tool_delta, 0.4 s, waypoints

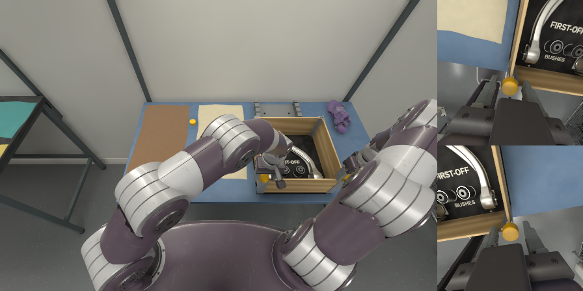R 494 728 343, 0 100 0, 100 0 0, 55. L 176 727 343, 0 100 0, 100 0 -1, 55. Base. Head 0 56. Camera 890, 0 83 56, 100 0 0

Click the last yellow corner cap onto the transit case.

R500500494501500500501 L501500495500500500501 B500500500
